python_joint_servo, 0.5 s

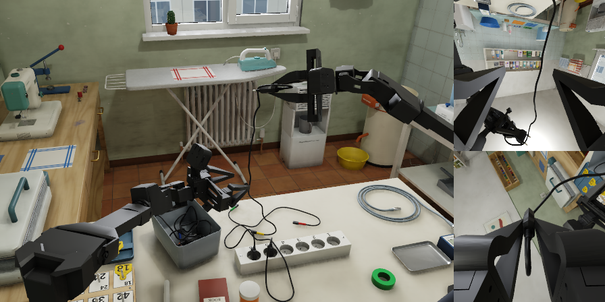R joints 54 12 50 -5 40 -63, 416 -7 508, 62 75 -20, -41 10 -90, 13. L joints 34 6 106 104 42 -115, 419 70 280, 27 -95 -13, 96 27 0, 64. Camera -299 346 789, 83 -28 -48, -32 -95 1
right.servo_j([0.934, 0.206, 0.877, -0.085, 0.694, -1.103])
right.gripper.move(0.013)
left.servo_j([0.593, 0.102, 1.857, 1.818, 0.725, -2.006])
left.gripper.move(0.064)

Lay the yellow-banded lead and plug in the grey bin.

right.gripper.move(0.003)
left.servo_j([0.631, 0.333, 1.643, 1.852, 0.703, -2.030])
left.gripper.move(0.040)
